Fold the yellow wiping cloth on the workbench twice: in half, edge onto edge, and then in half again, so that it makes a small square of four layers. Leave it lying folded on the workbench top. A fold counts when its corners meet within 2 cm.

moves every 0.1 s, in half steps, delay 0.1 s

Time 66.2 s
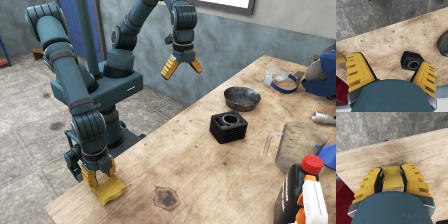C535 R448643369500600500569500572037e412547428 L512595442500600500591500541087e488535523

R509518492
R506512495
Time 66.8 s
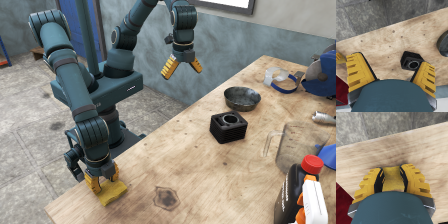C535 R450646367501600500569499572036e414550427 L511594442500600500591500541087e488535523

hold
hold
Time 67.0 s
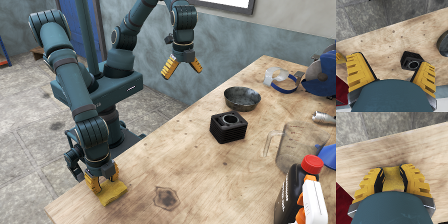C535 R450646367501600500569499572035e414550427 L511594442500600500591500541087e488535523

hold
R500488500
R498462499499500502511
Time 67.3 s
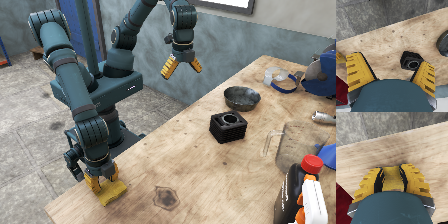C535 R450646367501600500569499572035e414550427 L511594442500600500591500541087e488535523

R491434502
R481418507500500500538
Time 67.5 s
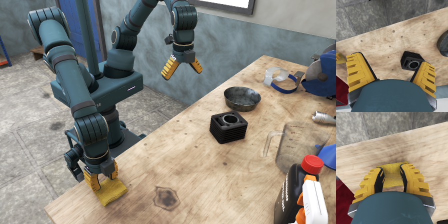C535 R450642367500600500569500572036e413548428 L512595442500600500591500541087e488535523

R470412510
R464416510500500500529
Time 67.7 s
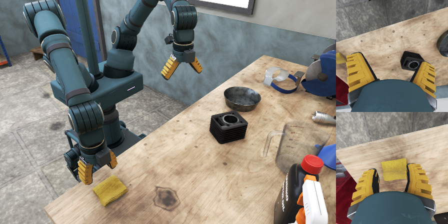C535 R448635368500600500569500572058e410544430 L512594442500600500591500541087e488535523

R466426511
R472446511
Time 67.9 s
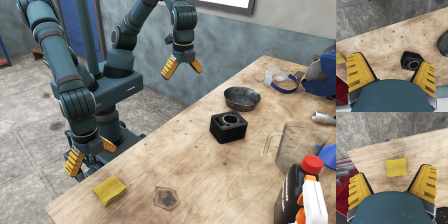C535 R444624369501600499569500572087e406539433 L512594442500600500591500541087e488535523

R486472506
R496490501
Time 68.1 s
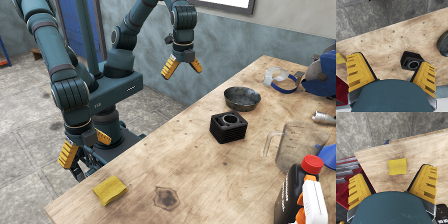C535 R441619370501600499569500572087e403536436 L511594442500600500591500541087e488535523

hold
hold
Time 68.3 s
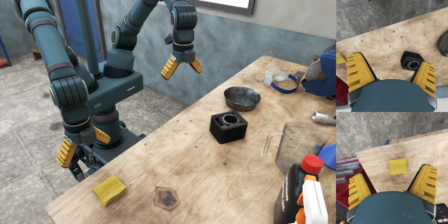C535 R441619370500600500569500572087e402535437 L512594442500600500591500541087e488535523

hold
hold
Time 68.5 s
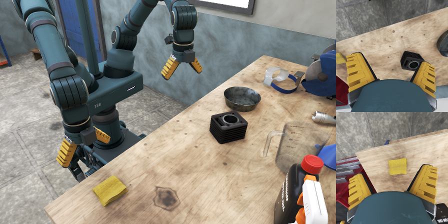C535 R441619370500600500569500572087e402535436 L511594442500600500591500541087e488535523

hold
hold
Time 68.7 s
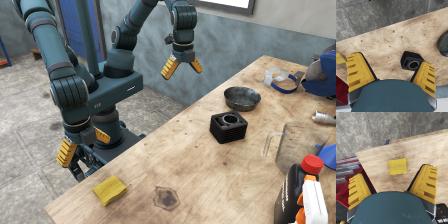C535 R441619370500600500569500572087e402535436 L512594442500600500591500541087e488535523

hold
hold
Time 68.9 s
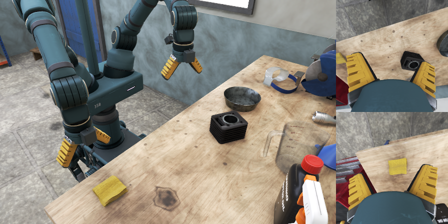C535 R441619370500600500569500572087e402535436 L512594442500600500591500541087e488535523

hold
hold
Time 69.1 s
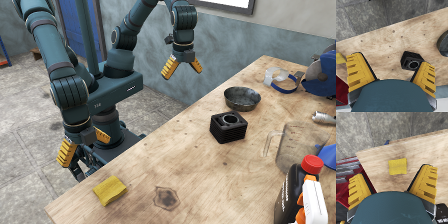C535 R441619370500600500569500572087e402535436 L512594442500600500591500541087e488535523

done
